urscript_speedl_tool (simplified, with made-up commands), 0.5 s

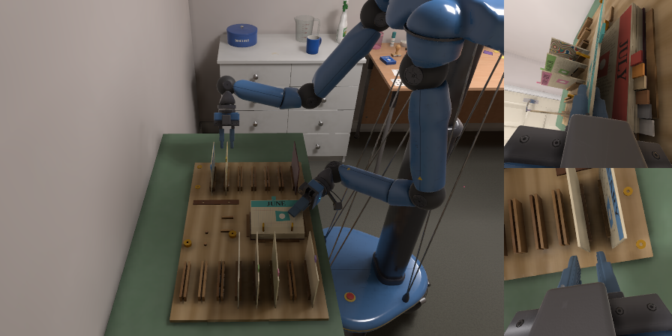R -95 872 1247, 0 85 -53, -100 -1 -1, 26. L 133 911 919, -69 22 -69, -1 95 31, 6. Base. Camera 973, 0 62 79, 100 0 0

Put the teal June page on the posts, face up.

right: speedl(in_tool([0.000, 0.000, 0.000, 0.00, 0.00, 0.00]), a=5)
right: rq_move(183)
left: speedl(in_tool([-0.005, 0.000, -0.005, 0.00, -0.02, 0.00]), a=5)
left: rq_move(197)
set_base([0.000, 0.000, 0.000])
